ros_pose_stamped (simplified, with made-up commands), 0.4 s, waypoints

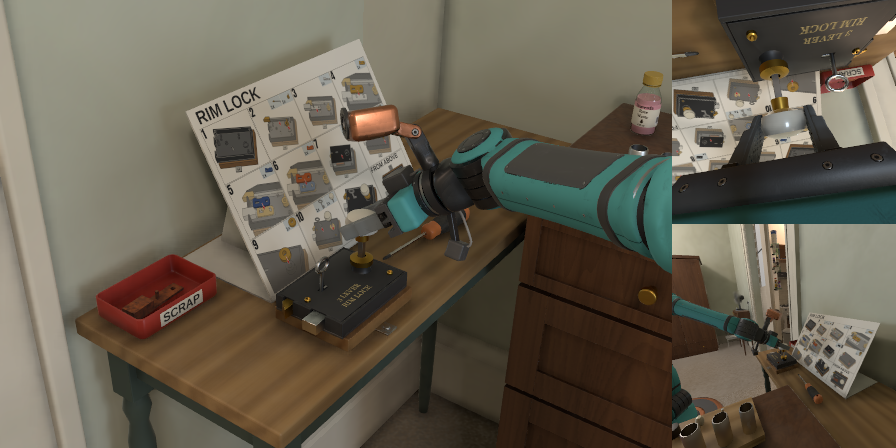R 748 47 124, 64 52 -57, -63 78 1, 48. Base. Camera -200 497 725, 79 -35 -50, -40 -92 1
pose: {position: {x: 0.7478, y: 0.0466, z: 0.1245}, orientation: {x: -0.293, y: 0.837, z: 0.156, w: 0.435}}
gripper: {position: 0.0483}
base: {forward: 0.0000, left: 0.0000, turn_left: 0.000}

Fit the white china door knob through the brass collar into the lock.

pose: {position: {x: 0.7479, y: 0.0465, z: 0.1179}, orientation: {x: -0.293, y: 0.837, z: 0.156, w: 0.435}}
gripper: {position: 0.0384}
base: {forward: 0.0000, left: 0.0001, turn_left: 0.000}
